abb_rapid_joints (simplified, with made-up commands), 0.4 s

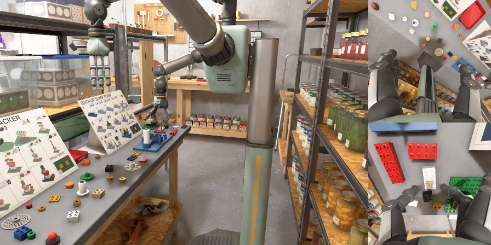R joints 83 55 -104 99 -71 -8 130, 492 -331 68, 0 -1 -100, 100 6 0, 46, tips 0 -32 145, 23 102 130, 0 31 147, -23 102 129. L joints 154 53 -142 108 -84 33 -108, 464 387 398, 0 -1 -100, 54 -84 0, 126, tips 0 76 145, 23 -74 147, 0 -74 147, -23 -74 147. Torso joints 818. Base. Camera -94 1280 502, 25 -93 -25, -96 -26 1
T_ROB_R: MoveAbsJ [82.6,55.1,-104.2,99.3,-70.8,-8.2,130.2], v10, fine, tool0;
T_ROB_R: g_MoveTo 45.9;
T_ROB_R: Set_thumb [0.0,-32.4,144.9];
T_ROB_R: Set_index [23.0,101.5,130.1];
T_ROB_R: Set_middle [0.0,31.1,146.8];
T_ROB_R: Set_ring [-23.0,102.3,129.4];
T_ROB_L: MoveAbsJ [153.9,52.8,-142.5,107.6,-84.1,33.1,-107.5], v10, fine, tool0;
T_ROB_L: g_MoveTo 126.1;
T_ROB_L: Set_thumb [0.0,75.7,144.9];
T_ROB_L: Set_index [23.0,-74.0,146.6];
T_ROB_L: Set_middle [0.0,-74.0,146.6];
T_ROB_L: Set_ring [-23.0,-74.0,146.5];
Set_torso [817.6];
Set_base [0.0,0.0,0.0];

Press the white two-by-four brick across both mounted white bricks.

T_ROB_R: MoveAbsJ [80.7,54.8,-104.4,98.1,-68.8,-8.5,129.0], v40, fine, tool0;
T_ROB_R: g_MoveTo 46.3;
T_ROB_R: Set_thumb [0.0,-32.9,145.0];
T_ROB_R: Set_index [23.0,102.8,128.8];
T_ROB_R: Set_middle [0.0,30.5,147.1];
T_ROB_R: Set_ring [-23.0,102.6,129.1];
T_ROB_L: MoveAbsJ [153.9,52.9,-142.5,107.7,-84.1,33.1,-107.5], v10, fine, tool0;
Set_base [0.0,-0.1,0.0];
